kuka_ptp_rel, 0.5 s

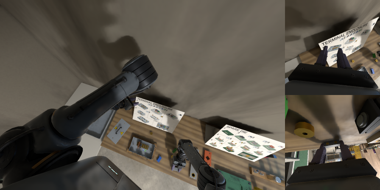R joints 39 14 -117 36 -71 3 -81, 187 -324 19, -62 -27 -73, 40 -92 0, 45. L joints 97 -19 147 129 73 -58 -50, 396 231 337, 61 -25 -75, -36 -93 1, 32. Torso joints 756. Base. Camera 210 35 1017, 35 24 -90, 57 -82 0

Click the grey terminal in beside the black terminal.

R: PTP_REL {A1 4.29, A2 9.48, A3 4.05, A4 20.96, A5 -0.02, A6 -5.16, A7 2.17}
R: GRIP(35.5)
L: PTP_REL {A1 -0.05, A2 0.10, A3 -0.07, A4 0.01, A5 0.14, A6 0.04, A7 -0.19}
